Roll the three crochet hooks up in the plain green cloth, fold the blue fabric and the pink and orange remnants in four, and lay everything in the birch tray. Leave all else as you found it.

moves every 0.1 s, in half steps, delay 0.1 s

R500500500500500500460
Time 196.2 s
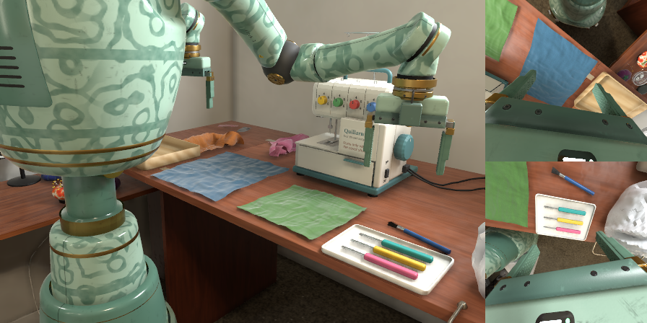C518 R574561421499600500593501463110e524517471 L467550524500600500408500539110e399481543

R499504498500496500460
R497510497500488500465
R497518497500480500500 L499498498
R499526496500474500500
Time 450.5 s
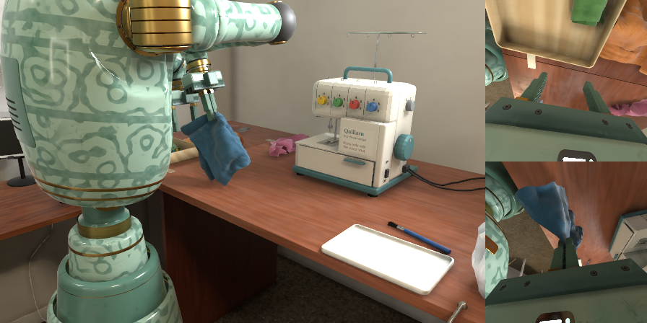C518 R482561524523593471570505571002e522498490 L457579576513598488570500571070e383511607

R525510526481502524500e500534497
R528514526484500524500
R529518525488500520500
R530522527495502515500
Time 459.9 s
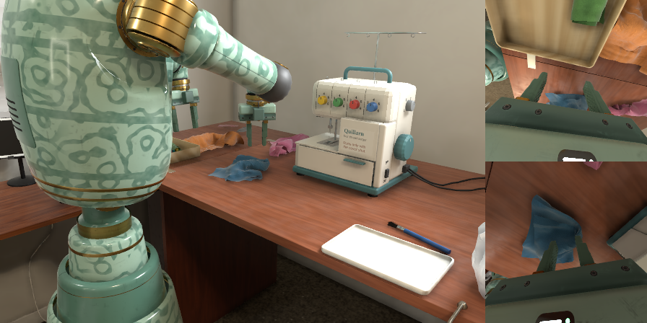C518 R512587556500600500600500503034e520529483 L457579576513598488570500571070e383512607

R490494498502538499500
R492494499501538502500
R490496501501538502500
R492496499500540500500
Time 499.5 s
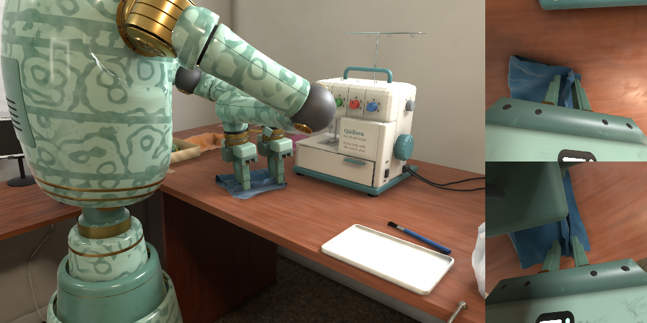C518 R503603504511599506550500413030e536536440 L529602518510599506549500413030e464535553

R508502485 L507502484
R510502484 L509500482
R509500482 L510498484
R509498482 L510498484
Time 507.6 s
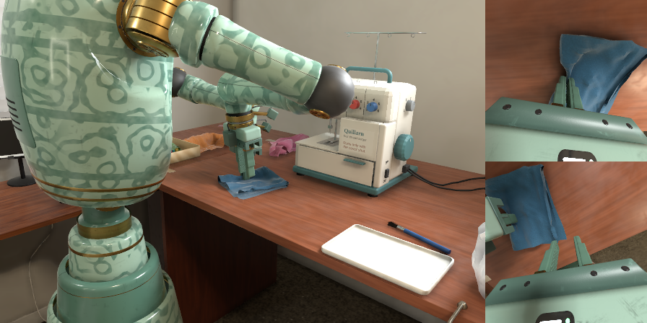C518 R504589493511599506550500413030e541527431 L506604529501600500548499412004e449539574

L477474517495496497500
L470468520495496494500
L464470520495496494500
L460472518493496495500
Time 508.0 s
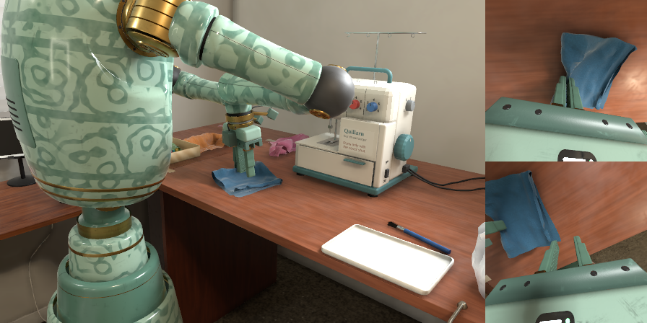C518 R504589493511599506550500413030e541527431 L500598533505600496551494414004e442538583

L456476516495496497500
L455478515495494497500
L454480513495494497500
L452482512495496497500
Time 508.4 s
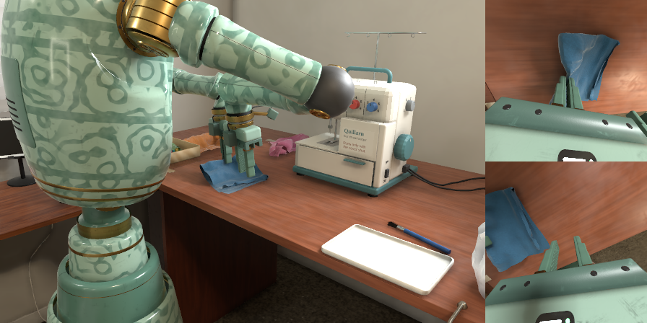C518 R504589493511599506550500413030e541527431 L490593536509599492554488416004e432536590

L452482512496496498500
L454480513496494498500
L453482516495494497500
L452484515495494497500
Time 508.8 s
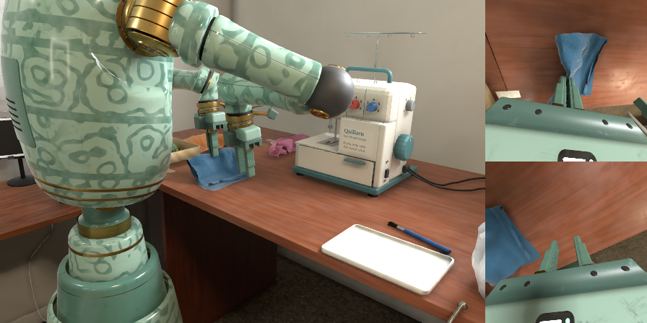C518 R504589493511599506550500413030e541527431 L480589540512599489556484419004e422534597

L452486515490492495500
L455486515488488492500
L455488518485484492500
L456488519485482492500
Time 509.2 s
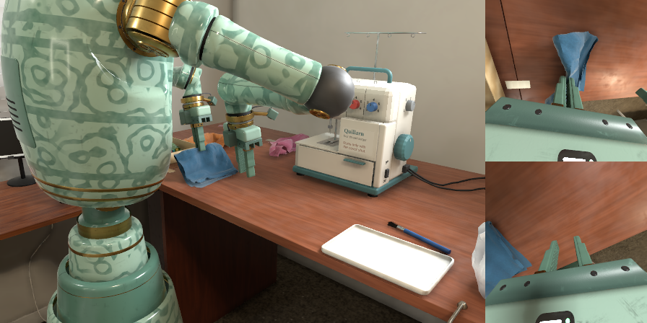C518 R504589493511599506550500413030e541527431 L470586543518597482562474426004e406532601

L457490523486484493500
L457494526489488493500
L458496528493494495500
L458496531
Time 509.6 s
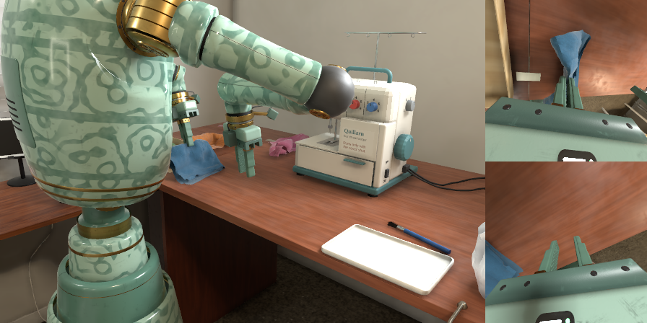C518 R504589493511599506550500413030e541527431 L461585549524594476567466434004e389527603

L460496534
L463498534
L470498526
L479498518
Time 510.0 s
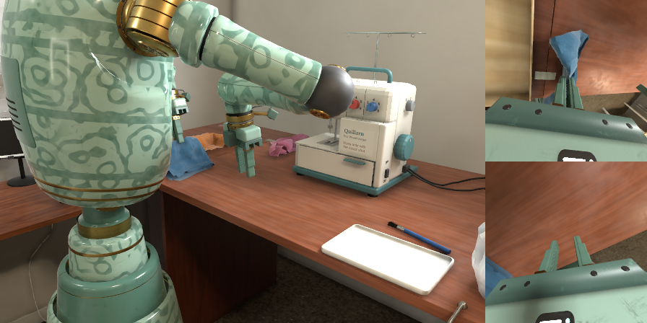C518 R504589493511599506550500413030e541527431 L453584555525594476567466434004e378520604

L488500510
hold
hold
hold
L491498508
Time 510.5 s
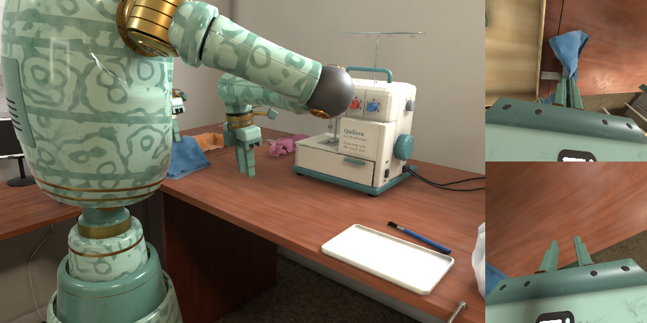C518 R504589493511599506550500413030e541527431 L452585557524594476567466434004e376519603

L480498517
L469500529
L462500535
L460500539
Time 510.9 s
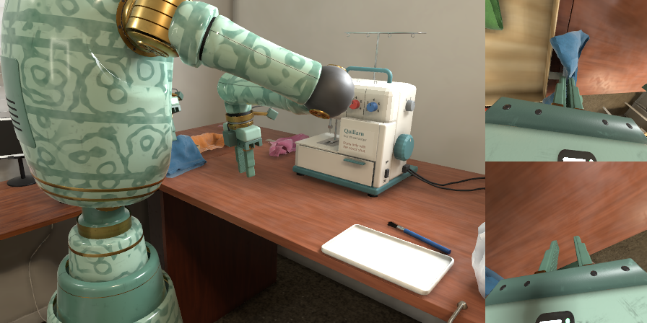C518 R504589493511599506550500413030e541527431 L447585561524594476567466434004e371515603

L459500538
L457500539
L460500539
L460500539
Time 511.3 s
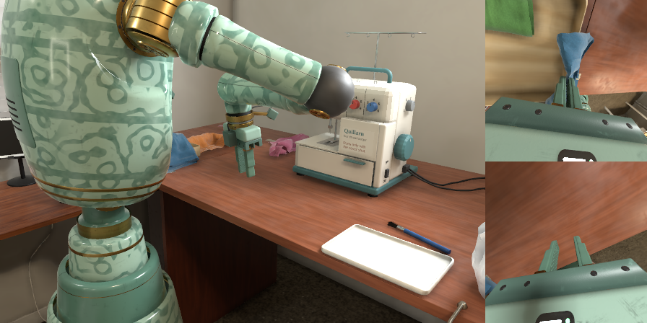C518 R504589493511599506550500413030e541527431 L437585571525594476567466434004e359504599

L460500539
L458500541
L460500539
L460502539
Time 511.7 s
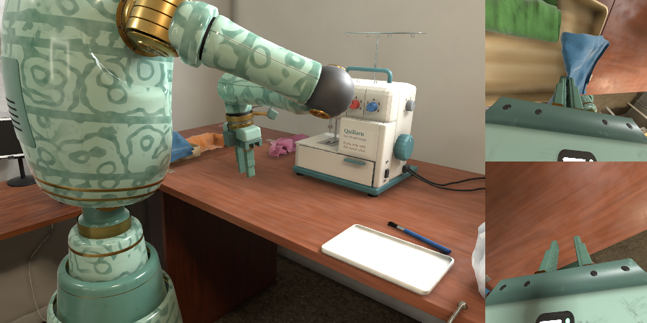C518 R504589493511599506550500413030e541527431 L429585580525594476567466434004e353496596

L460502539
L460502539
L460504539
L461508538
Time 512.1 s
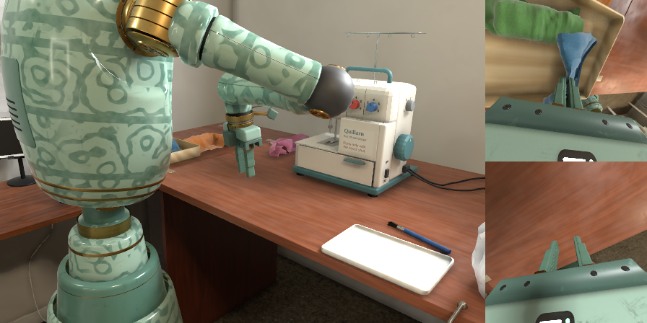C518 R504589493511599506550500413030e541527431 L420586588525594476567466434004e350490593

L459508538
L459510538
L460512537
L461512538
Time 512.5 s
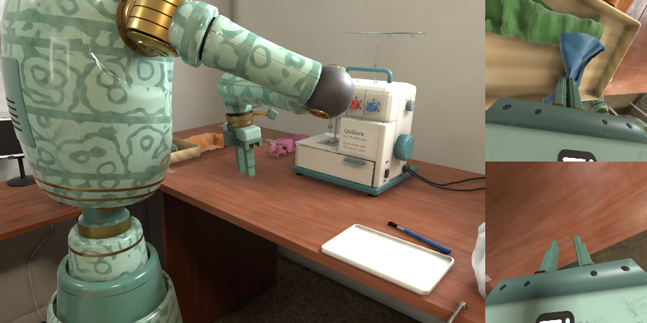C518 R504589493511599506550500413030e541527431 L412588597525594476567466434004e348488591

L463512537
L469510529
L477506519
L489502509
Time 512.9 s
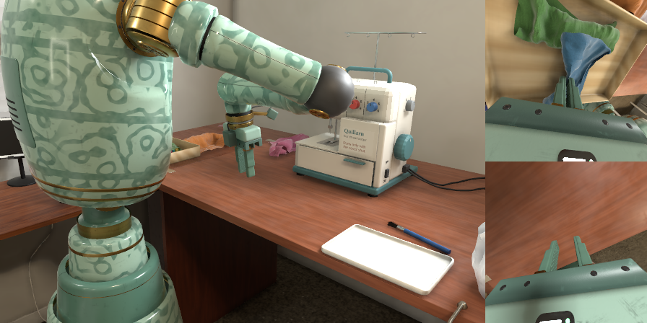C518 R504589493511599506550500413030e541527431 L405590603525594476567466434004e347487590

L497500503
hold
hold
L494504505503498503500
L488510510506496508500
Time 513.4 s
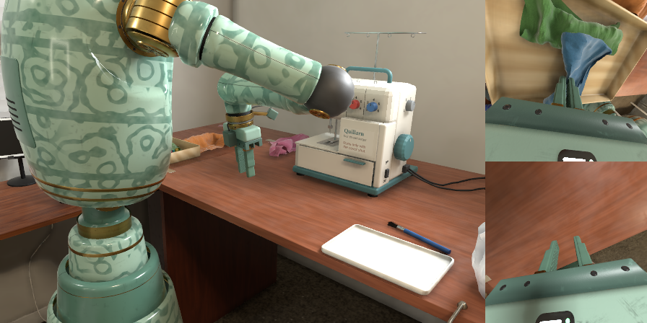C518 R504589493511599506550500413030e541527431 L404591604524594477567467434004e347487590

L481516518509496511500
L477520522510496512500
L475522524512496514500
L475524524513496515500
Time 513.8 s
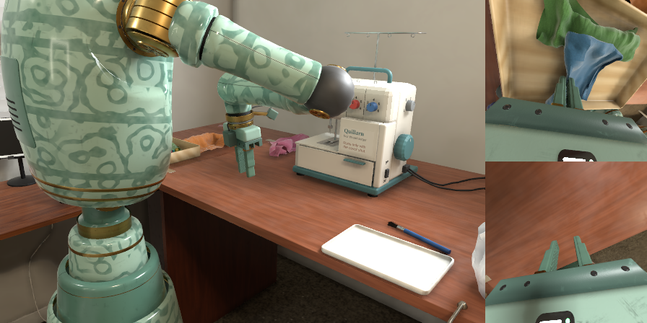C518 R504589493511599506550500413030e541527431 L400595608516597484572478434004e349488591

L477526522514498514500
L478526521513498512500
L482520516509498511500
L488514510506498508500
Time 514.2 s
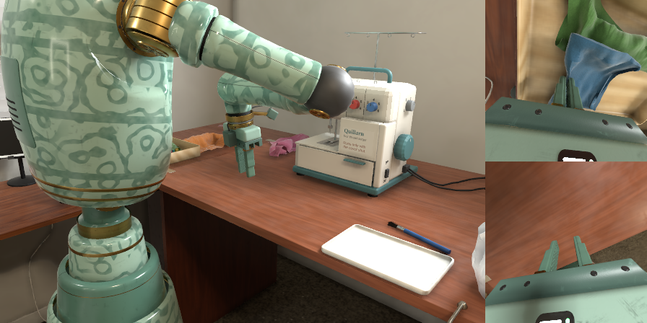C518 R504589493511599506550500413030e541527431 L395600613507600493575490434004e350491593

hold
L498502501501500502500
L500500500501500502500
hold
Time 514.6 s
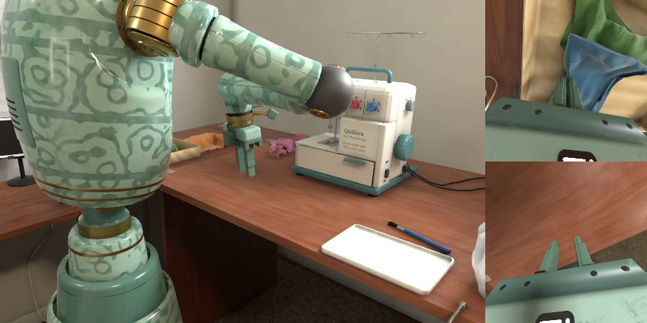C518 R504589493511599506550500413030e541527431 L395601614505600495575493434004e351492593

hold
L494498502500500500518
L490498506
L486496512
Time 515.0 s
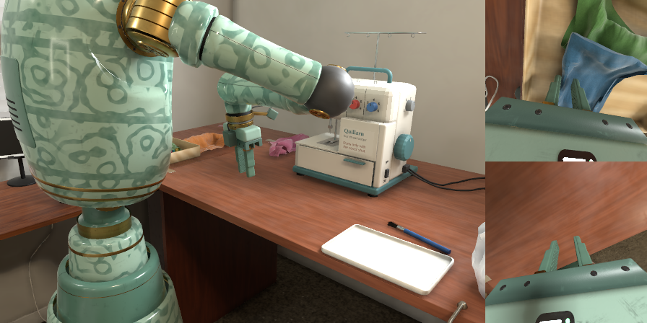C518 R504589493511599506550500413030e541527431 L394601614505600495575493434022e350491593

L485494516
L483492514
L486488512
L491482508e489492491
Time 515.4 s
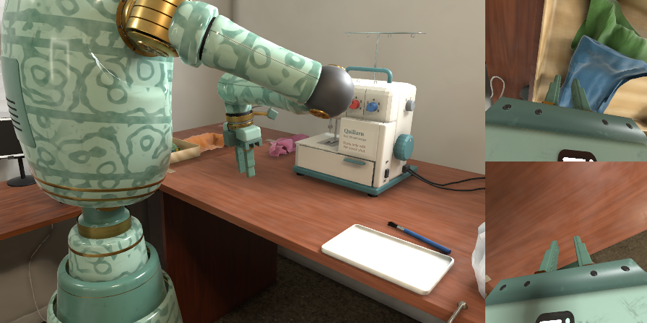C518 R504589493511599506550500413030e541527431 L391600617505600495575493434022e350490593

L495476504
L498474501
L500476500
L506476500
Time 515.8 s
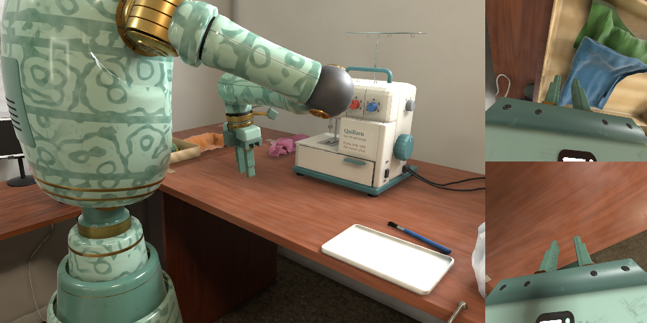C518 R504589493511599506550500413030e541527431 L390595618505600495575493434022e348488591

L510476499
L512478498
L512478498
L513478500
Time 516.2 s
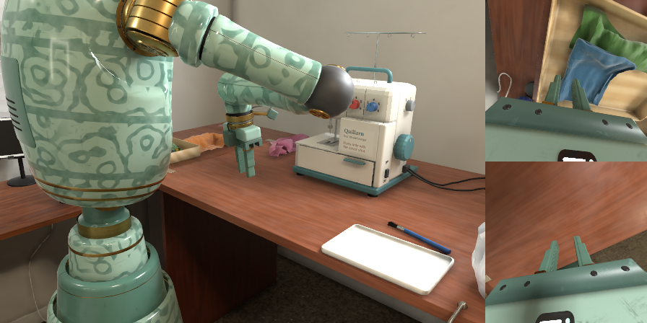C518 R504589493511599506550500413030e541527431 L393590618505600495575493434022e347485590

L512480498
L513480497
L512478498
L513478500
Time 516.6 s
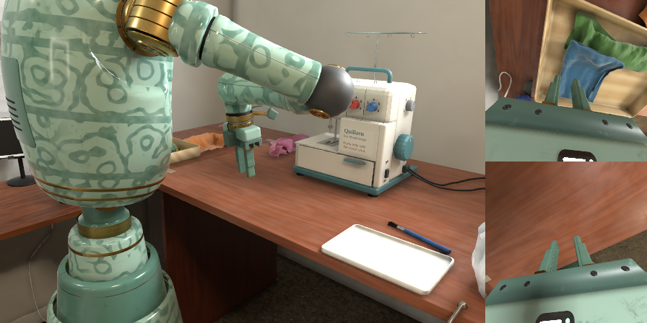C518 R504589493511599506550500413030e541527431 L395585617505600495575493434022e347484589

L513480500
L510482499
L507488499
hold
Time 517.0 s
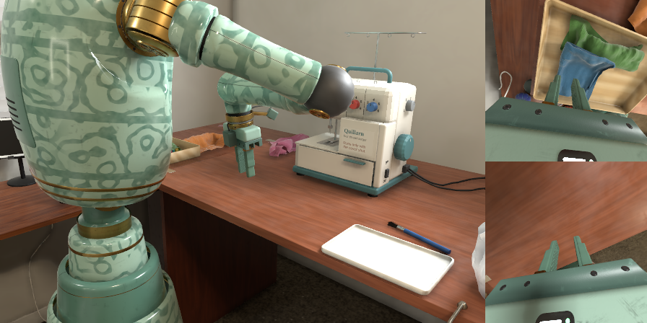C518 R504589493511599506550500413030e541527431 L397582617505600495575493434022e346483589

L502498499
L500498500
hold
L503498500500500500513
L522498495502502499500
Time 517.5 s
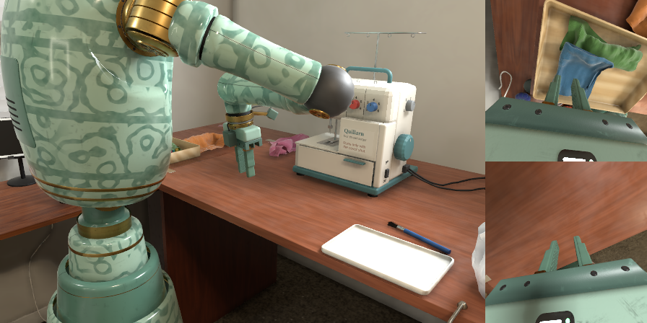C518 R504589493511599506550500413030e541527431 L398581617505600495575493434027e346483589

L545496488503502497500
L571494482505504496500
L591492478506504495500
L601490477508504494500
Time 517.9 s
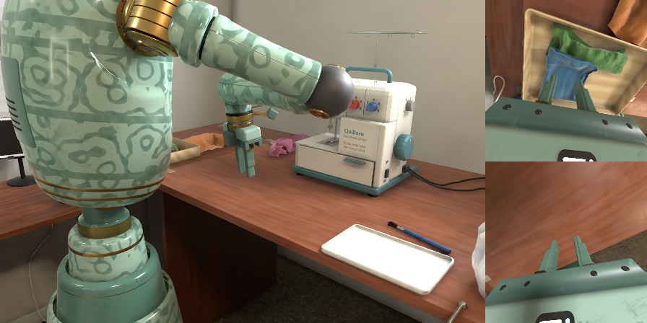C518 R504589493511599506550500413030e541527431 L412580614507600498573493432035e350488592

L601490477508506494500
L600492475508506494500
L600492475506504495500
L600492475506504495500
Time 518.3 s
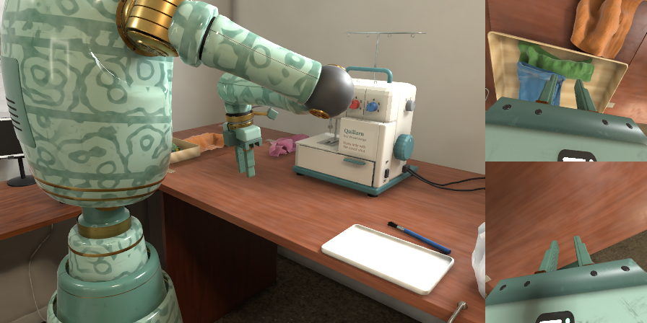C518 R504589493511599506550500413030e541527431 L433578609511599503570494429035e359501599

L600494475508506494500
L599496474508506494500e573556524
L599498474508504494500e578552520
L600500473506504492500
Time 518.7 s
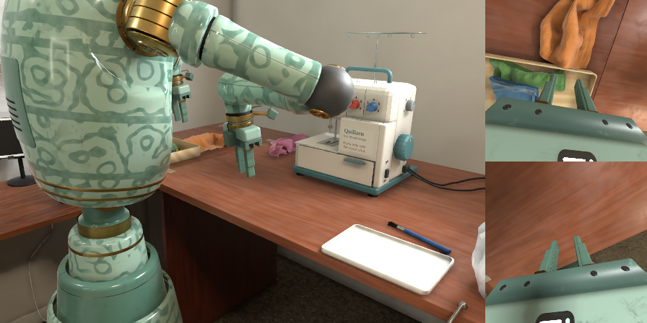C518 R504589493511599506550500413030e541527431 L455577603516598508567495426035e375514604

L599506471505506490500
L596508471507506489500
L598510470508504491500
L598512470506504492500
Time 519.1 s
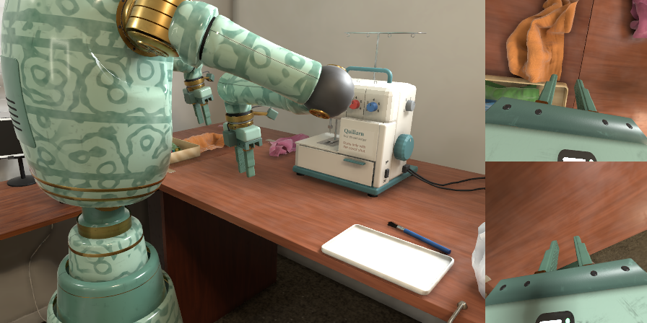C518 R504589493511599506550500413030e541527431 L476579597522597511564494424035e393524605

L599512468505506490500
L596512468507506489500
L596510468507504489500
L598510470507504489500
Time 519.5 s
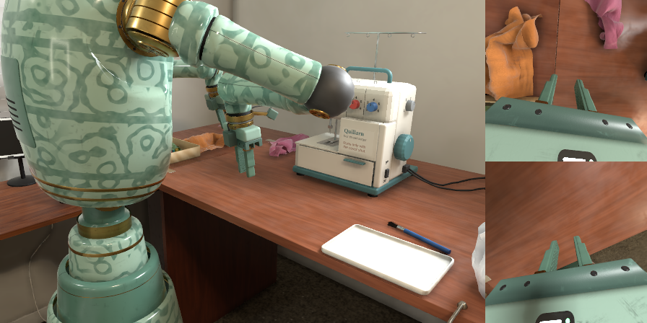C518 R504589493511599506550500413030e541527431 L497582590529595515561494421035e411531601

L598512470507504489500
L596512471507506489500
L592510472506506492500
L574508476505504493500
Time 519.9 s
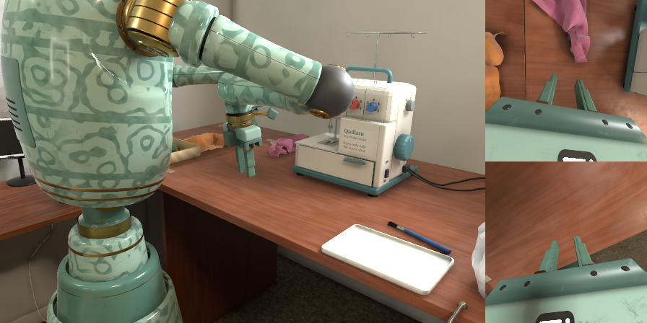C518 R504589493511599506550500413030e541527431 L518584584535592518558494419035e429535593

L551506483503502495500
L523502493
L507500499500500497500
L498500501500500497500
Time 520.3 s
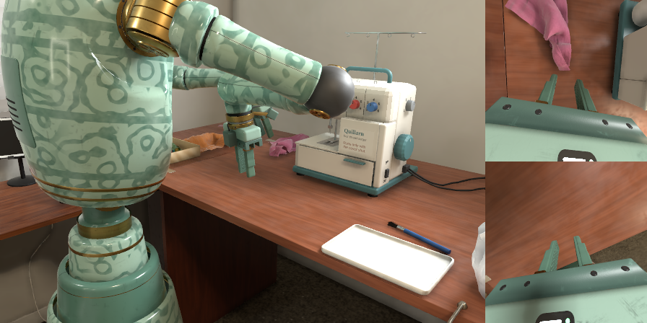C518 R504589493511599506550500413030e541527431 L525585582537591519557493418035e434536589

hold
hold
L506512500500502503500
L513524502502506506500
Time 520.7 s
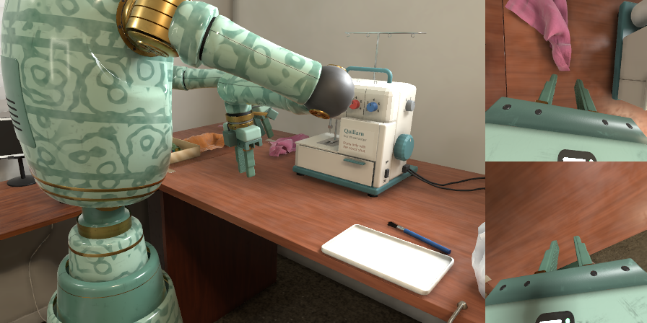C518 R504589493511599506550500413030e541527431 L526586582537591518557493418035e435536589

L521536503502508509500
L525542502503508510500
L521536503502508509500
L513524502502506506500
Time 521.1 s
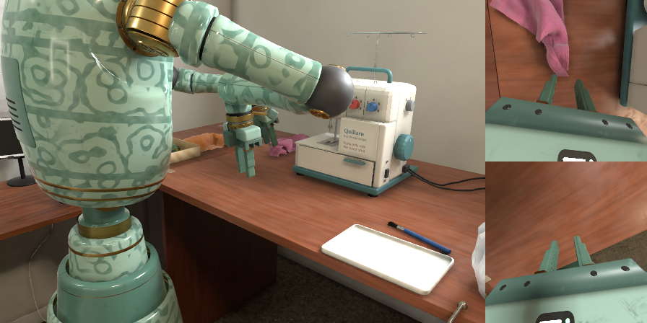C518 R504589493511599506550500413030e541527431 L530594582532593518552499414035e441537584

L506512500
hold
hold
hold
L500502506500500500511
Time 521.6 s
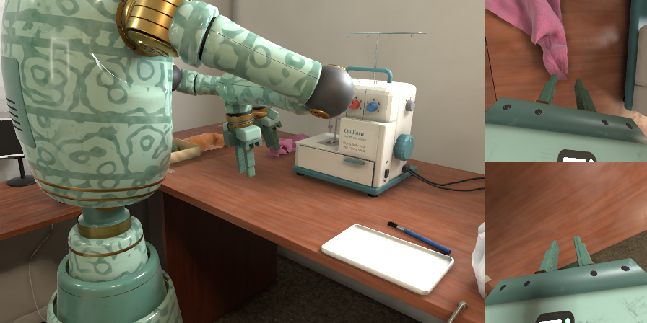C518 R504589493511599506550500413030e541527431 L531596583531593518551500414035e443537582

L501506510
L500512513
L500516513
L501522510
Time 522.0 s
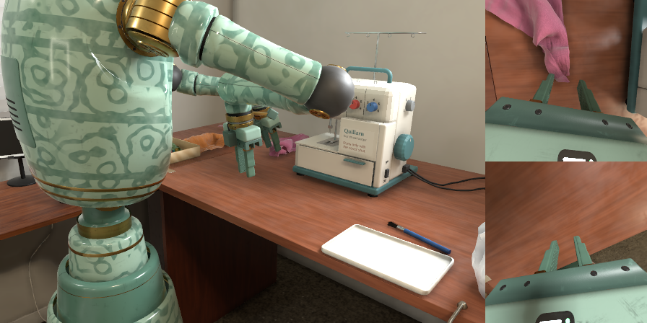C518 R504589493511599506550500413030e541527431 L531598585531593518551500414046e443537582

L501522504
L501518502
L500512500
L500506500
